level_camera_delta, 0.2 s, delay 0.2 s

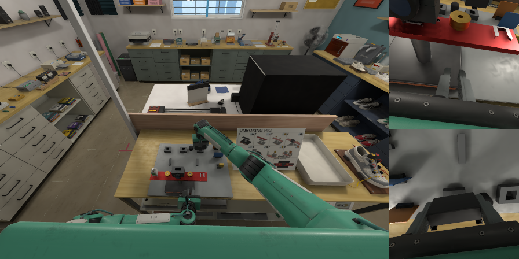R 42 766 539, 0 100 0, -100 0 -9, 77. L -22 779 253, 4 57 82, 100 0 -6, 14. Base. Head 1 47. Camera 849, 0 73 68, 100 0 0

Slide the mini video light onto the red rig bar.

R500484474499467501490 L500500500 B500500500 E500500
